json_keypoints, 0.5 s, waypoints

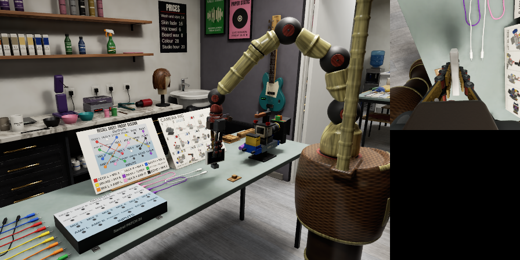R 539 244 136, 1 1 -100, 95 -30 1, 17. Base. Camera -240 1340 629, 61 -74 -27, -77 -64 -1
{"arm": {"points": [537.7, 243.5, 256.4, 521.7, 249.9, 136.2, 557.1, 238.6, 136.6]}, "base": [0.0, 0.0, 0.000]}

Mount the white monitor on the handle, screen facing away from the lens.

{"arm": {"points": [517.6, 95.6, 379.6, 508.8, 106.3, 259.5, 528.2, 86.1, 259.6]}, "base": [0.0, -0.1, 0.000]}
